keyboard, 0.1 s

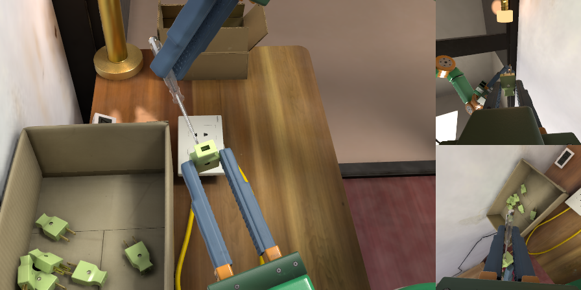R -41 339 399, -55 79 -29, 61 61 51, 12. L -3 381 303, -36 -31 88, -93 7 -36, 25. Camera 642, 1 75 66, 100 -1 0

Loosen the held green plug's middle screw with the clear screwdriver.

R> a2 r1 w2 x12 L> k1 j2 x25
